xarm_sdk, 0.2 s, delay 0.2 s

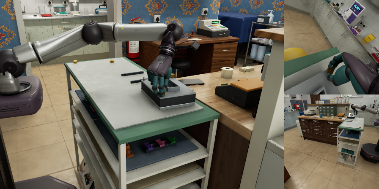R 596 -262 943, 1 -1 -100, -77 -64 0, 16, tips 15 32 124, 23 63 125, 6 63 125, -10 42 56, -22 42 51. Base. Camera 236 -1030 1294, 32 86 -40, 94 -34 2
arm.set_servo_cartesian([596.3, -262.2, 942.6, -180.0, -1.0, -50.4])
arm.set_gripper_position(145)
arm.move_thumb(14.6, 31.7, 123.8)
arm.move_index(23.5, 63.3, 125.3)
arm.move_middle(5.6, 63.0, 125.2)
arm.move_ring(-10.4, 42.5, 55.9)
arm.move_little(-21.8, 41.6, 51.1)
base.move(0.0, 0.0, 0.0)

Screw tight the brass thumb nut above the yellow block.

arm.set_servo_cartesian([595.8, -261.4, 943.8, -179.9, -0.2, -41.4])
arm.set_gripper_position(31)
arm.move_thumb(14.4, 31.0, 123.8)
arm.move_index(23.4, 63.7, 125.3)
arm.move_middle(5.5, 63.3, 125.1)
arm.move_ring(-10.6, 42.2, 55.9)
arm.move_little(-21.2, 41.4, 51.4)
base.move(0.1, 0.0, 0.0)
